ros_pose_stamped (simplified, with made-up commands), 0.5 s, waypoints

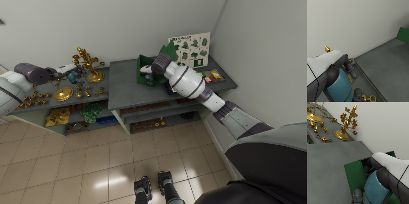R 701 -105 136, 5 1 -100, 90 43 4, 10, tips 25 36 133, 26 82 135, 9 51 91. L 759 314 197, 11 -29 -95, -96 21 -18, 16, tips 24 -33 133, 26 -83 135, 9 -55 93. Base. Camera 145 -18 694, 54 -13 -83, -24 -97 0
right_pose: {position: {x: 0.7009, y: -0.1054, z: 0.1364}, orientation: {x: 0.534, y: 0.845, z: 0.015, w: 0.017}}
right_gripper: {position: 0.0102}
right_thumb: {thumb_x: 0.0248, thumb_y: 0.0359, thumb_z: 0.1329}
right_index: {index_x: 0.0257, index_y: 0.0816, index_z: 0.1351}
right_middle: {middle_x: 0.0089, middle_y: 0.0513, middle_z: 0.0914}
left_pose: {position: {x: 0.7591, y: 0.3138, z: 0.1968}, orientation: {x: 0.609, y: -0.778, z: 0.150, w: 0.047}}
left_gripper: {position: 0.0160}
left_thumb: {thumb_x: 0.0242, thumb_y: -0.0326, thumb_z: 0.1331}
left_index: {index_x: 0.0256, index_y: -0.0834, index_z: 0.1349}
left_middle: {middle_x: 0.0087, middle_y: -0.0546, middle_z: 0.0927}
base: {forward: 0.0000, left: 0.0000, turn_left: 0.000}

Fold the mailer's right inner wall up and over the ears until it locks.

right_pose: {position: {x: 0.6938, y: -0.1251, z: 0.1371}, orientation: {x: 0.645, y: 0.764, z: -0.005, w: 0.000}}
right_gripper: {position: 0.0121}
right_thumb: {thumb_x: 0.0218, thumb_y: 0.0359, thumb_z: 0.1329}
right_index: {index_x: 0.0251, index_y: 0.0817, index_z: 0.1350}
right_middle: {middle_x: 0.0087, middle_y: 0.0554, middle_z: 0.0926}
left_pose: {position: {x: 0.7589, y: 0.3140, z: 0.1958}, orientation: {x: 0.608, y: -0.778, z: 0.149, w: 0.047}}
left_gripper: {position: 0.0158}
left_thumb: {thumb_x: 0.0236, thumb_y: -0.0319, thumb_z: 0.1336}
left_index: {index_x: 0.0256, index_y: -0.0835, index_z: 0.1348}
left_middle: {middle_x: 0.0087, middle_y: -0.0546, middle_z: 0.0928}
base: {forward: 0.0001, left: 0.0001, turn_left: 0.000}
